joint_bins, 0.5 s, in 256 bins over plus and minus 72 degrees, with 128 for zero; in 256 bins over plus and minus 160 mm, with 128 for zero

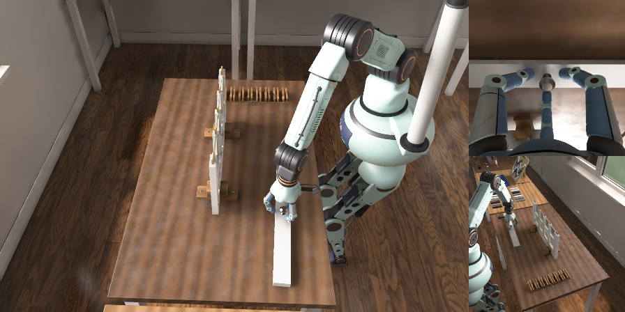R joints -46 46 100 -9 31 -2, 342 380 37, 1 0 -100, 56 83 1, 46, tips 0 -31 146, 27 16 146, -27 15 147. Torso joints 303. Base. Camera 483 1149 1097, 1 -69 -72, -100 -2 0

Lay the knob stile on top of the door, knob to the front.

128 128 128 128 128 128 31 128 141 127 117 121 127 139 121 127 128 128 128 128
